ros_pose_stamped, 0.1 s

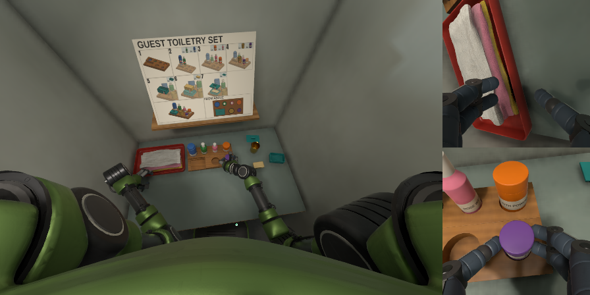R 506 -42 853, 71 7 -70, 11 -99 2, 32, tips 0 -24 145, 12 25 147, -12 25 146. L 361 417 894, 51 -15 -85, -82 23 -53, 43, tips 0 31 146, 12 -29 146, -12 -30 147. Base. Head 0 60. Camera 98 1 1711, 50 0 -87, 0 -100 0
right_pose: {position: {x: 0.5063, y: -0.0417, z: 0.8527}, orientation: {x: -0.920, y: -0.053, z: -0.388, w: 0.014}}
right_gripper: {position: 0.0322}
right_thumb: {thumb_x: 0.0000, thumb_y: -0.0243, thumb_z: 0.1451}
right_index: {index_x: 0.0115, index_y: 0.0254, index_z: 0.1466}
right_middle: {middle_x: -0.0115, middle_y: 0.0247, middle_z: 0.1464}
left_pose: {position: {x: 0.3613, y: 0.4172, z: 0.8939}, orientation: {x: -0.579, y: 0.768, z: -0.219, w: 0.165}}
left_gripper: {position: 0.0435}
left_thumb: {thumb_x: 0.0000, thumb_y: 0.0311, thumb_z: 0.1457}
left_index: {index_x: 0.0115, index_y: -0.0293, index_z: 0.1463}
left_middle: {middle_x: -0.0115, middle_y: -0.0295, middle_z: 0.1465}
base: {forward: 0.0000, left: 0.0000, turn_left: 0.000}
head: {pan: 0.002, tilt: 1.051}

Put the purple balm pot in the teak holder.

right_pose: {position: {x: 0.5061, y: -0.0415, z: 0.8509}, orientation: {x: -0.920, y: -0.053, z: -0.387, w: 0.014}}
right_gripper: {position: 0.0177}
right_thumb: {thumb_x: 0.0000, thumb_y: -0.0223, thumb_z: 0.1441}
right_index: {index_x: 0.0115, index_y: 0.0224, index_z: 0.1456}
right_middle: {middle_x: -0.0115, middle_y: 0.0226, middle_z: 0.1454}
left_pose: {position: {x: 0.3610, y: 0.4167, z: 0.8933}, orientation: {x: -0.579, y: 0.768, z: -0.219, w: 0.165}}
left_gripper: {position: 0.0437}
left_thumb: {thumb_x: 0.0000, thumb_y: 0.0316, thumb_z: 0.1457}
left_index: {index_x: 0.0115, index_y: -0.0291, index_z: 0.1462}
left_middle: {middle_x: -0.0115, middle_y: -0.0301, middle_z: 0.1465}
base: {forward: 0.0001, left: -0.0001, turn_left: 0.000}
head: {pan: 0.004, tilt: 1.051}
